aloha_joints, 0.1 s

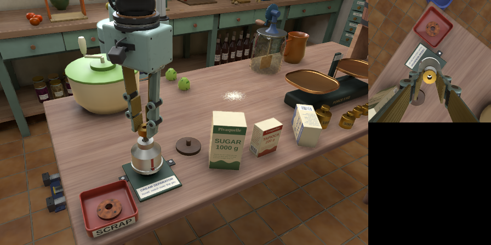R joints 16 46 82 0 51 -135, 891 -250 162, 1 0 -100, -88 -48 0, 34. Torso joints 149. Camera 1420 -435 555, -72 40 -57, 48 88 2
[0.282, 0.801, 1.440, -0.003, 0.895, -2.354, 0.20, 0.149]

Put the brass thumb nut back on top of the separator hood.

[0.282, 0.807, 1.445, -0.003, 0.883, -2.354, 0.00, 0.149]
